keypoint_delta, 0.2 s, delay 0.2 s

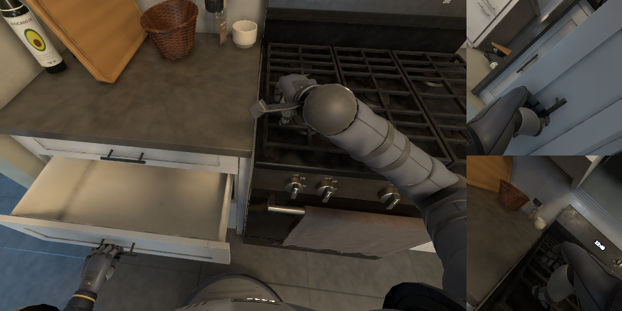R 119 369 405, -1 94 34, -5 -34 94, 52, tips 15 13 124, 21 80 125, 4 80 125, -13 81 122, -27 82 109. L -377 774 156, 7 77 63, -9 64 -76, 0, tips 14 -44 123, 17 -53 125, 3 -48 125, -12 -56 121, -28 -59 109. Base. Camera 1396, 0 81 58, 100 0 0

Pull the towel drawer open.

R500500499501501496501497504t500500500i500500501m500501500r500500500l500500500 L489497409501503497502497504t504475487i503516492m502509495r501502499l501504499 B500500500
